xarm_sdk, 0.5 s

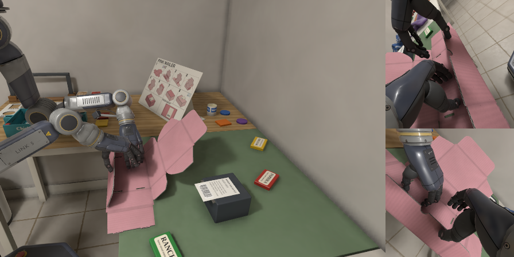R 459 32 76, 12 5 -99, 93 35 13, 62, tips 15 7 124, 21 84 125, 4 84 125, -13 85 122, -26 84 111. L 465 135 17, 4 0 -100, -23 97 0, 52, tips 16 -13 124, 21 -80 125, 4 -80 125, -12 -81 122, -28 -83 109. Base. Camera 579 -648 554, 14 88 -45, 99 -14 4
right.set_servo_cartesian([458.8, 31.6, 75.5, 172.7, -0.2, 110.7])
right.set_gripper_position(552)
right.move_thumb(14.6, 7.0, 124.3)
right.move_index(20.8, 84.2, 125.2)
right.move_middle(4.0, 84.4, 125.4)
right.move_ring(-12.6, 85.3, 121.6)
right.move_little(-26.4, 83.8, 110.6)
left.set_servo_cartesian([464.7, 135.4, 17.4, -179.8, 2.2, -166.8])
left.set_gripper_position(462)
left.move_thumb(15.7, -13.1, 124.2)
left.move_index(20.8, -80.1, 125.2)
left.move_middle(4.2, -80.4, 125.3)
left.move_ring(-12.4, -81.0, 121.6)
left.move_little(-27.6, -82.9, 109.4)
base.move(0.0, 0.0, 0.0)

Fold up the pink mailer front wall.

right.set_servo_cartesian([426.4, 2.9, 76.5, 168.4, -0.4, 112.5])
right.set_gripper_position(466)
right.move_thumb(14.7, 17.0, 124.4)
right.move_index(20.8, 84.7, 125.2)
right.move_middle(4.0, 85.0, 125.4)
right.move_ring(-12.6, 85.2, 121.6)
right.move_little(-27.8, 88.4, 109.3)
left.set_servo_cartesian([462.6, 136.3, 10.1, -179.8, 1.8, -166.8])
left.set_gripper_position(457)
left.move_thumb(13.7, -14.1, 124.2)
left.move_index(21.6, -80.6, 125.3)
left.move_middle(4.1, -80.5, 125.3)
left.move_ring(-12.4, -80.9, 121.6)
